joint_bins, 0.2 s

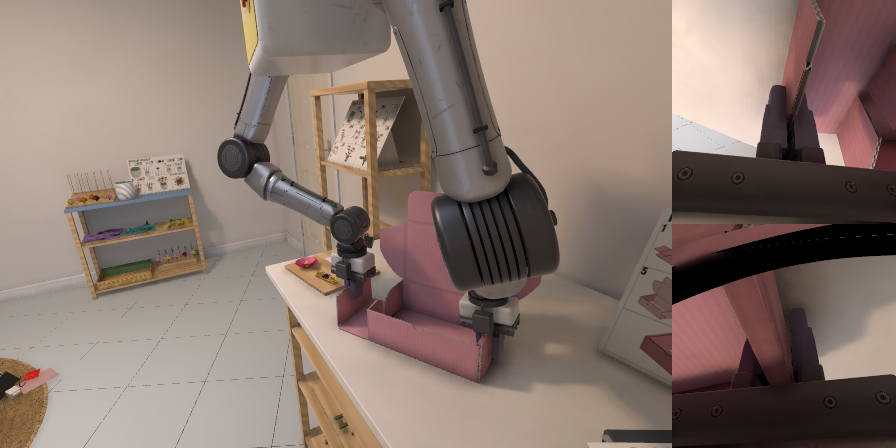R joints 6 24 -60 82 12 -68 20, 281 -152 829, 7 -9 -99, 60 -79 11, 14. L joints -30 14 -38 100 -9 -68 80, 90 104 858, 0 0 -100, 60 -80 0, 3. Torso joints 654. Base. Camera -136 -646 1293, 23 92 -31, 96 -27 -7

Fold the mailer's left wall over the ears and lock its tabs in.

128 128 128 128 128 128 128 26 128 128 128 128 128 128 128 1 128 128 128 128
